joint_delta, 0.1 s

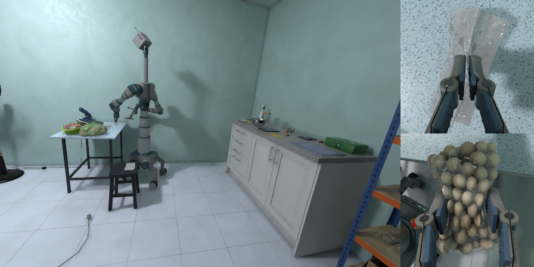R joints -23 26 -6 135 -154 74 -7, 320 -211 108, 45 28 -85, 51 -86 -1, 41. L joints 53 -3 -86 61 40 -48 -153, 512 -171 41, 35 -38 -86, -73 -68 0, 4. Torso joints 413. Base. Camera -937 2072 584, 9 -97 -25, -99 -11 9

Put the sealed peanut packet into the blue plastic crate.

R462504513519494482502499 L488506495496492513502502
